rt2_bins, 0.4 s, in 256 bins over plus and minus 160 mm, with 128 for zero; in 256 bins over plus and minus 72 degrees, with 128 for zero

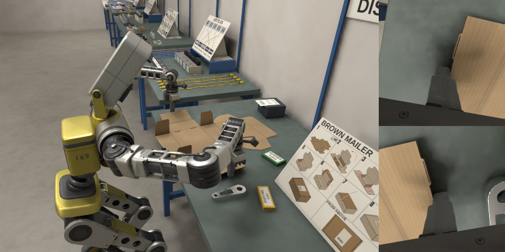R 454 -248 27, 0 0 -100, 6 -100 0, 0. L 421 350 28, 0 0 -100, 6 -100 0, 0. Base. Camera -36 -1000 724, 34 81 -48, 93 -38 1

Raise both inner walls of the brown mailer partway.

0 126 166 155 128 128 128 255 130 91 156 128 128 128 253 128 128 128
